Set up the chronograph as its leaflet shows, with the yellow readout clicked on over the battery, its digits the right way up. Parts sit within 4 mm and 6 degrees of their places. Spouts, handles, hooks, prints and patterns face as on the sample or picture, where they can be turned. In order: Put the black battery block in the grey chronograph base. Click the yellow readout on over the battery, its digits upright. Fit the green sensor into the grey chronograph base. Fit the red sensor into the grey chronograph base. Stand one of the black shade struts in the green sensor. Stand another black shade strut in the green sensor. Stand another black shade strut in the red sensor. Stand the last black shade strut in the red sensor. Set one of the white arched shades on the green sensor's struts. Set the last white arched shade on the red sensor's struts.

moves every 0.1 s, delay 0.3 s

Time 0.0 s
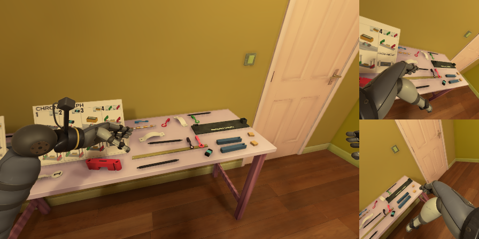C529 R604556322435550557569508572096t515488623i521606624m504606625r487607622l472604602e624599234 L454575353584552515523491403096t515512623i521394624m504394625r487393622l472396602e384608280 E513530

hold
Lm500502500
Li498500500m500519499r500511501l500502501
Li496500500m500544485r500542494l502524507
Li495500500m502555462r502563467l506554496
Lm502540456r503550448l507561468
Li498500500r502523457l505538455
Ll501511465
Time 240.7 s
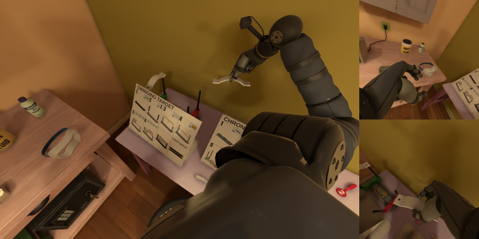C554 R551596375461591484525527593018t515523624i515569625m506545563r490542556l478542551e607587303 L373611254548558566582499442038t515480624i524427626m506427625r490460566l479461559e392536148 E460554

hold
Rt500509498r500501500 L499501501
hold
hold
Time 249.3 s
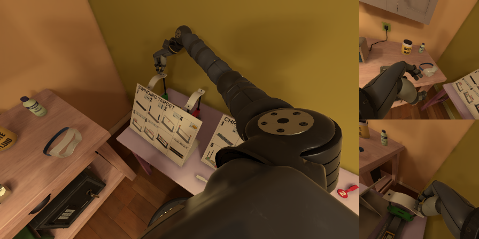C554 R470621417486596478415500553000t515540624i517551626m506544572r490540564l478539558e541586351 L372610255547558567582499442038t515480624i524427626m506427625r490460566l479461559e390536149 E460554

R500508499
R500509499i500496499l500500499
R500510498500500499500t500509497i501492497
R500513498t501518493i503483493m500500499
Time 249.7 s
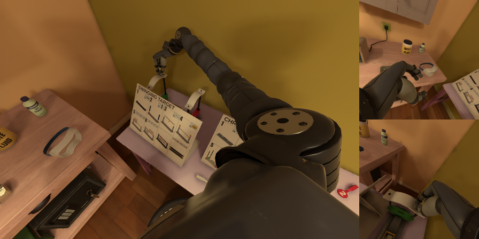C554 R470622417486596478415500553000t515540624i517551625m506544569r490541561l479540556e541587351 L372610255547558567582499442038t515480624i524427626m506427625r490460566l479461559e391536149 E460554

R500513499m500500498r500501498l500501499
R500513499t501514496i501491497r500501499
Ri501492497
Rt502512497i501494498m500500501l501499500
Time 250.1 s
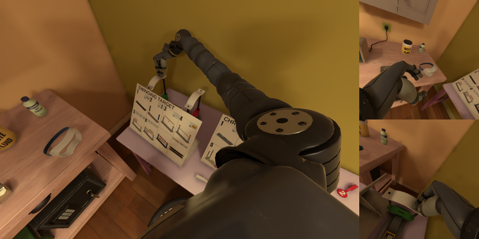C554 R470624417485597479416499554000t515539624i517549625m506544568r490541561l479540555e541588351 L372610255547557567582499442038t515480624i524427626m506427625r490460566l479461559e390536150 E460554

Rt501505499i500501500m500500503r500499502l501499502
R499512498t501504500i499502501m500500504r500499504l501499503
Rt501504499m500500505r500499504l500499504
Rr500499503
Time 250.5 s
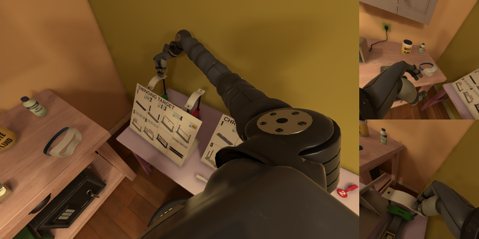C554 R470624417485597479416499554000t514539625i517548625m506544567r490542560l479540554e541588351 L372610255547557567582499442038t515480624i524427626m506427625r490460566l479461559e390536150 E460554

Rm500500503r500500502
Rt502507499i500499500l500500501
R499512499t502509498i501496499
R500513500t503516495i502489496m500500499r500500499l500500499
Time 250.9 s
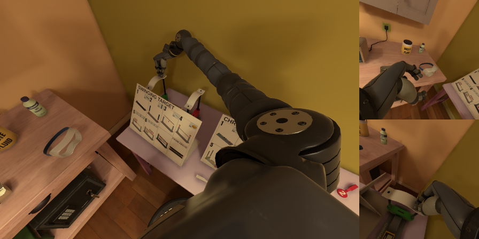C554 R470624417485597479416499554000t513539625i517550625m506543573r490540564l479539558e541588351 L372610255547558567582499442038t515480624i524427626m506427625r490460566l479461559e390536150 E460554

R500514500m500500497r500500497l501500498
R500514500t502508498i500496499
Rt502502499i499501500m500500499r500500499
Rm500500501r500500502l500500501
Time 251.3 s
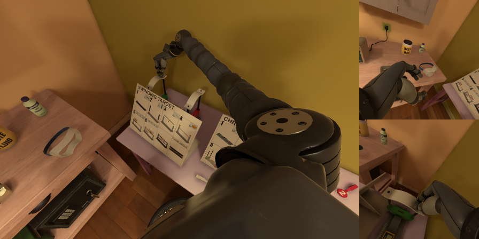C554 R470624418485597479416499554000t513540625i517550625m506543574r490541565l478539559e541588351 L372610255547557567582500442038t515480624i524427626m506427625r490460566l479461559e390536150 E460554

R498512498m500500502l500500502
Rm500500502r500500502
Rm500500502
Rr500500501l500500501
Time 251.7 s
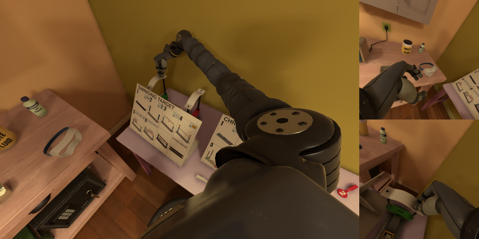C554 R470625418485597479416499554000t513540625i517550625m506543571r490540563l479539557e540588351 L372610255547558567582499442038t515480624i524427626m506427625r490460566l479461559e390536150 E460554

hold
R499508498
R499503497
R498496498
R498490498
R498486498499500501500t502501500i500504501
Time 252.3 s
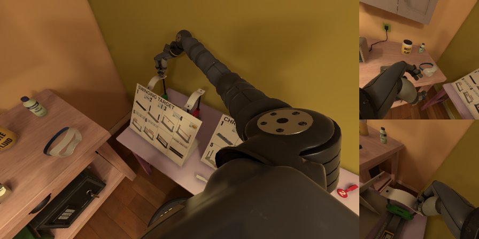C554 R471625418486597479416500554000t513540625i517550625m506543574r490541566l479539560e540588351 L372610255547558567582499442038t515480624i524427626m506427625r490460566l479461559e390536150 E460554

R499486497497500503500t501490500i498515502
R498489497496500503500t501479500i498525501
R498492497496500502500t501478499i498526500
R497495498497500502500
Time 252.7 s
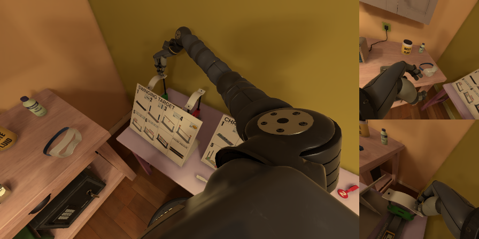C554 R470621416486596477415500553000t514539625i517550625m506543574r490541566l479539560e541587351 L372610255547558567582499442038t515480624i524427626m506427625r490460566l479461559e391536149 E460554

R498497499498500501500
Ri500502499
hold
hold
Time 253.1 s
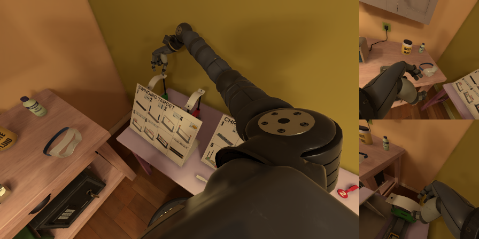C554 R469617415482594472415500553027t515517625i515576626m507543574r490541566l479539560e540586351 L372610255547558567582499442038t515480624i524427626m506427625r490460566l479461559e391536149 E460554

hold
R500501499
R498503496
R496507494
R495511492
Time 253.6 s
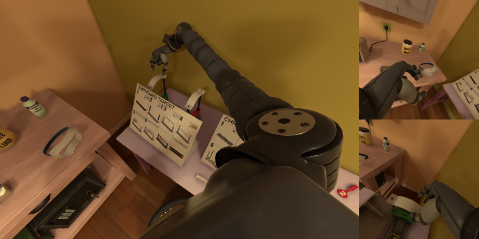C554 R469617415482594471415500553031t515515624i515578625m507543574r490541566l479539560e540585352 L372610255547558567582499443038t515480624i524427626m506427625r490460566l479461559e390536149 E460554

R494513492
R496513495
R499512498
R500507500
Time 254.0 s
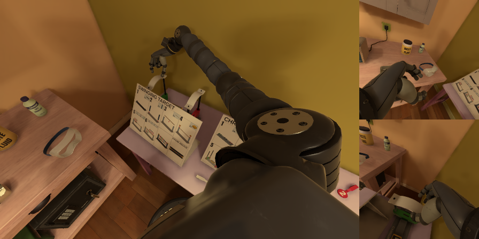C554 R467620413482594471415500553031t515515624i515578625m507543574r490541566l479539560e541588351 L372610255547558567582499442038t515480624i524427626m506427625r490460566l479461559e390536149 E460554

hold
hold
Rt500505500i500496500
Rt500506500i500495500
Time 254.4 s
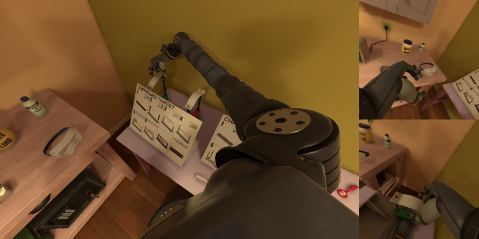C554 R466625411482594471415500553031t515515624i515578625m507543574r490541566l479539560e541590349 L372610255547558567582499442038t515480624i524427626m506427625r490460566l479461559e391536149 E460554

hold
Rt500504500i500495500
Rt500504500i500496500
Ri500496500
Rt500504500i500495500
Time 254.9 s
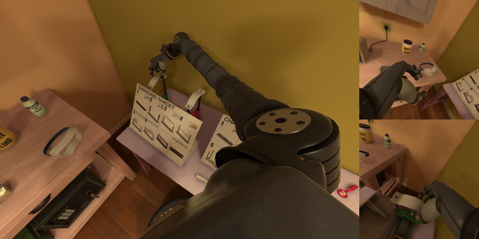C554 R466625411482594471415500553024t515520624i515574625m507543574r490541566l479539560e541590350 L372610255547558567582499442038t515480624i524427626m506427625r490460566l479461559e391536149 E460554

Rt500502500i500497500
Rt500507498i501493498m500500498r500500498l500500498
Rt501512497i502489497m500500497r500500497l501500497
Rt501513497i502489497m500500497
Rt501513497i501488497m500500497r500500497l501501497
Rm500500497r500500497
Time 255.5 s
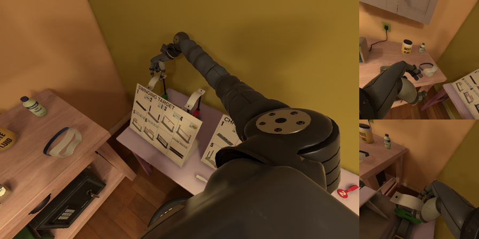C554 R466625411482594471415500553019t515523624i515570625m507543574r490541565l479539559e541590350 L372610255547558567582499442038t515480624i524427626m506427625r490460566l479461559e391536149 E460554

Rm500500497l500500498
Rm500500497r500500497l500500498
hold
Rm500500497r500501497l500501498
